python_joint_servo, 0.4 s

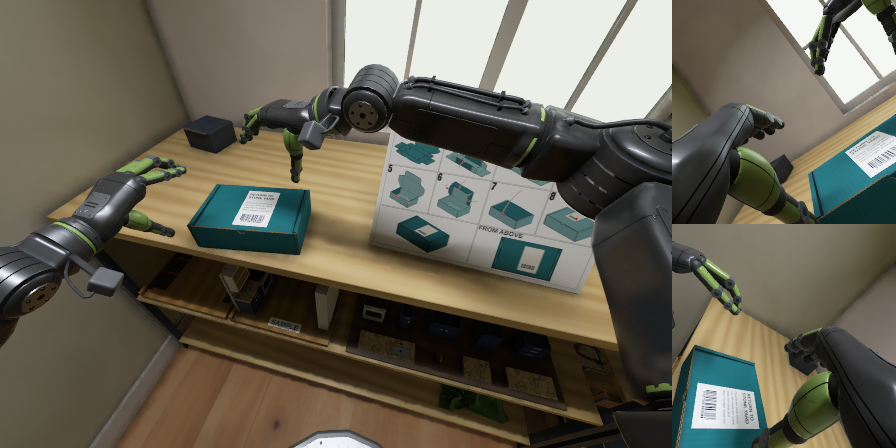R joints 100 23 -88 90 86 -34 16, 545 101 1069, 23 39 -89, 46 76 45, 96, tips 15 -12 123, 21 106 124, 4 106 125, -13 106 122, -28 102 103. L joints -2 59 10 131 41 -31 26, 490 279 1016, 73 -24 -64, -60 21 -77, 96, tips 15 13 123, 21 -104 125, 4 -106 126, -13 -107 122, -28 -102 104. Torso joints 348. Base. Camera 104 -1 1320, 72 -3 -70, -4 -100 0
right.servo_j([1.751, 0.403, -1.529, 1.570, 1.495, -0.585, 0.272])
right.gripper.move(0.096)
right.move_thumb(0.015, -0.012, 0.123)
right.move_index(0.021, 0.106, 0.124)
right.move_middle(0.004, 0.106, 0.125)
right.move_ring(-0.013, 0.106, 0.122)
right.move_little(-0.028, 0.102, 0.103)
left.servo_j([-0.038, 1.036, 0.171, 2.290, 0.708, -0.540, 0.453])
left.gripper.move(0.096)
left.move_thumb(0.015, 0.013, 0.123)
left.move_index(0.021, -0.104, 0.125)
left.move_middle(0.004, -0.106, 0.126)
left.move_ring(-0.013, -0.107, 0.122)
left.move_little(-0.028, -0.102, 0.104)
torso.move(0.348)
base.move(0.000, 0.000, 0.000)

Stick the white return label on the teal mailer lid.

right.servo_j([1.751, 0.403, -1.529, 1.571, 1.493, -0.585, 0.275])
left.servo_j([-0.025, 1.152, 0.266, 2.284, 0.841, -0.561, 0.477])
left.move_thumb(0.015, 0.012, 0.123)
left.move_index(0.021, -0.106, 0.125)
left.move_middle(0.004, -0.106, 0.125)
left.move_little(-0.029, -0.105, 0.102)
